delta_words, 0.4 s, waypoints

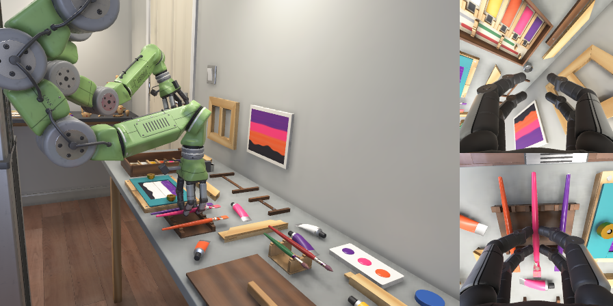R -84 379 839, 0 100 0, -49 0 87, 5, tips 18 -11 146, 18 10 146, -18 10 146, -18 -12 146. L -190 190 1360, 46 88 8, 37 -27 89, 33, tips 19 24 146, 18 -25 146, -18 -24 147, -18 24 146. Base. Camera 419, 2 25 97, 100 -7 0

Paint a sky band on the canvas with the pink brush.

R up 20 tipaway 0 close 5t500514493i500479489m500478489r500522489 L right 0 open 1t500501500i500500500m500500500r500500500
